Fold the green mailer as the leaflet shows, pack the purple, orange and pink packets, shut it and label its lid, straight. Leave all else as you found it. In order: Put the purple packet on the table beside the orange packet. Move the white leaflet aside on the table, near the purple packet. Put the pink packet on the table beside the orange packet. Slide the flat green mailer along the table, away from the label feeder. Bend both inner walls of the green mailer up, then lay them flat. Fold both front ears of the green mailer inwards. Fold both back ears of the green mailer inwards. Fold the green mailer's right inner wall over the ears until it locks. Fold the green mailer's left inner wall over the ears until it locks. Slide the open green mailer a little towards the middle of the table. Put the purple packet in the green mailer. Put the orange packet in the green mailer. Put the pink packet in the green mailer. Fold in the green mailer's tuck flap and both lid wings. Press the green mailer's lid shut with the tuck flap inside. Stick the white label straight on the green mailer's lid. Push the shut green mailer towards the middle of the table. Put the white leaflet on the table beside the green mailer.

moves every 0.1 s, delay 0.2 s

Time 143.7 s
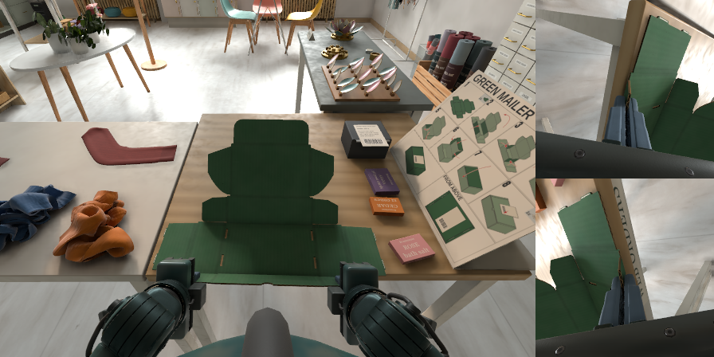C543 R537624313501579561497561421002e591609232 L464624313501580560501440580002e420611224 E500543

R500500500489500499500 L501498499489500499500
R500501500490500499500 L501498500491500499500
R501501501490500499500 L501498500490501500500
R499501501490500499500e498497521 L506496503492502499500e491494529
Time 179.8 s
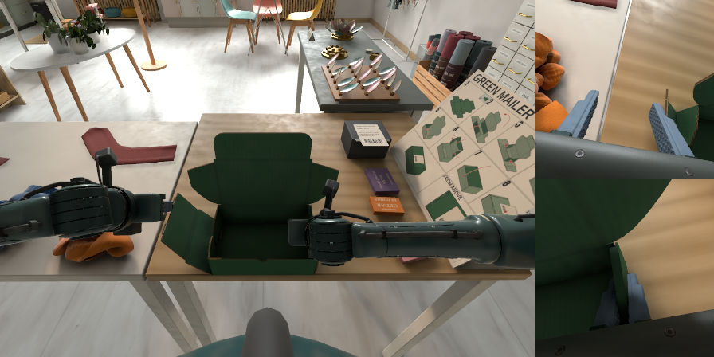C543 R525623345500575567600500500009e597568296 L443605343501574567600499501064e377551274 E500543

L543504499500501492500
L541504500500500492500
L536514500500500490500
L529522501500501489496
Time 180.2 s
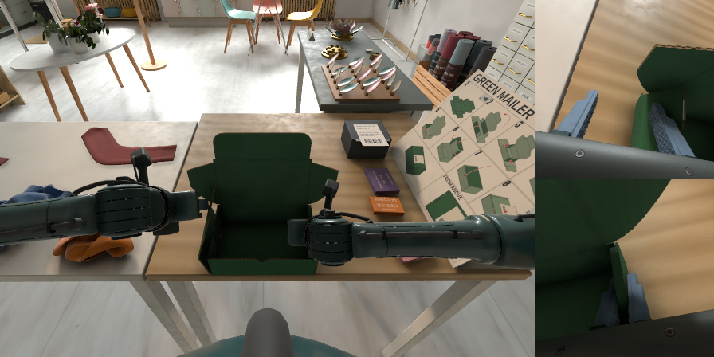C543 R525623345500574567600500500009e598568296 L462605343509574567599488501064e386556284 E500543

L522519500500501492500
L515514499500501498493
L509513500500500503500e512505509
L505514500500500507495
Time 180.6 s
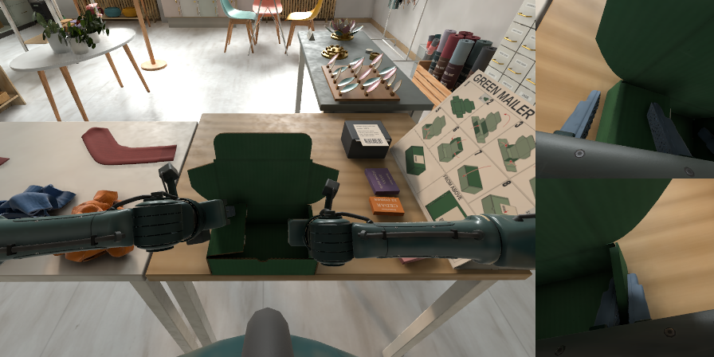C543 R525623345500574567600500500009e598568296 L474612343519572567597474501060e392564288 E500543

L500515501499500511500
L498518499496501514485
L495519499492501515500
L494519497489501512490
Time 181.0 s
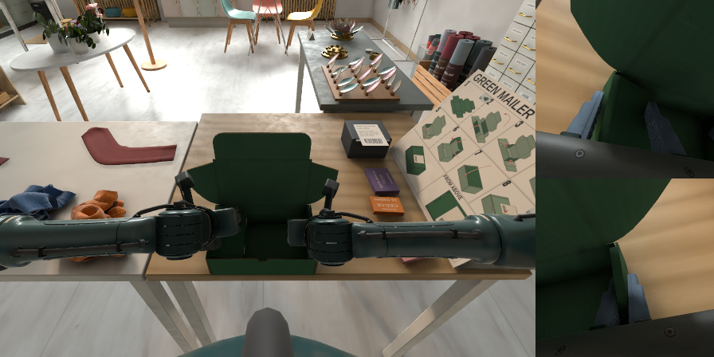C543 R525623345500574567600500500009e598568296 L477618343512573567599483501052e398566292 E500543

L492518497488500508490
L490515498489500504471
L493508499
L492506499497499500500
